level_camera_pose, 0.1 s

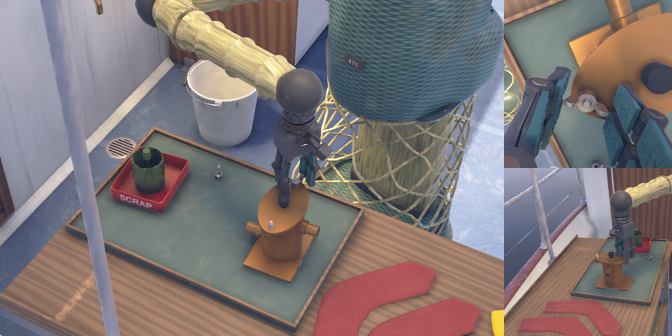R 105 1246 1207, 1 100 0, -90 1 -43, 45. Camera 2259, 1 71 70, 100 -1 0
R526811552501600500410501457045

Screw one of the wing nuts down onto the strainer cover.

R526811552501600500410501457005
